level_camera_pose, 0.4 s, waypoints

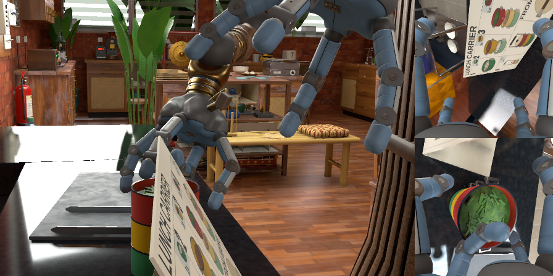R -53 257 836, -24 83 -50, -92 -3 39, 146, tips 0 -77 179, 109 0 179, 0 88 179, 26 0 113. L 79 50 539, -53 79 -31, 24 49 84, 195, tips 0 110 179, 110 0 179, 0 -110 179, -110 0 179. Camera 404, 0 19 98, 100 -2 0
R487564459476583450408497539146t500500500i500500500m500500500r500500500 L520512385447579469524549584195t500500500i500500500m500500500r500500500

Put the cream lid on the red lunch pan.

R484556471474583451409496542145
